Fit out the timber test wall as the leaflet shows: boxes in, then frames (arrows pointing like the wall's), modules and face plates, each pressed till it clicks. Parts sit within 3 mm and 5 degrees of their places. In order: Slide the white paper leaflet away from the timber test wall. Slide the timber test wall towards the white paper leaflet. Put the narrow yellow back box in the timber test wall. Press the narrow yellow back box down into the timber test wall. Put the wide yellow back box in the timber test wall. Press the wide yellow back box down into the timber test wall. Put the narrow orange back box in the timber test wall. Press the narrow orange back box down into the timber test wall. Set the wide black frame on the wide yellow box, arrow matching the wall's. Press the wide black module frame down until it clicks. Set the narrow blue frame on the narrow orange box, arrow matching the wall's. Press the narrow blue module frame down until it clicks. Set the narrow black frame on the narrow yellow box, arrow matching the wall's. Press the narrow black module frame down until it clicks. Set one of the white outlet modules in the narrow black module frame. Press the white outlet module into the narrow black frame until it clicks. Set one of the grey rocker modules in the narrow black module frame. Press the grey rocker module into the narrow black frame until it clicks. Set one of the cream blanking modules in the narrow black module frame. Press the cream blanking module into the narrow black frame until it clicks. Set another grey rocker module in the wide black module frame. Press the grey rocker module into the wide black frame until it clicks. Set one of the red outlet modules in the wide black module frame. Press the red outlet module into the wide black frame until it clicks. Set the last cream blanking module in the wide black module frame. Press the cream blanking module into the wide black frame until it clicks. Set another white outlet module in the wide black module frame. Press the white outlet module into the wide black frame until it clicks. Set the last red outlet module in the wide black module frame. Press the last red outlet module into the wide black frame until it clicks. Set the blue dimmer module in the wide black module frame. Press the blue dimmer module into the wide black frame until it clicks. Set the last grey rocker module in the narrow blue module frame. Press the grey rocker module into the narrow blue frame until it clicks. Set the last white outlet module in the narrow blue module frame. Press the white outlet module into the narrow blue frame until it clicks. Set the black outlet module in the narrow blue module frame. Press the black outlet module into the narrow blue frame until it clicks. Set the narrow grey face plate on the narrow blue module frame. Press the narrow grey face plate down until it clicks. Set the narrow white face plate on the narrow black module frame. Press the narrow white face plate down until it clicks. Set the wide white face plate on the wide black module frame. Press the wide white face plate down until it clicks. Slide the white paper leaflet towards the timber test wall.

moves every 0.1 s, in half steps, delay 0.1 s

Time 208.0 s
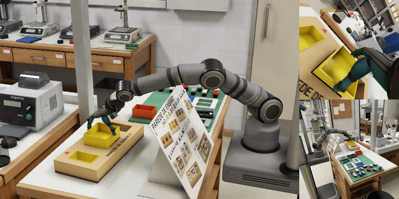C522 R451671598501599510409497540080t513483599i518592603m503592603e552607579

R502508501491500495500
R499514504491500495500
R499518507493500496500
R501522506
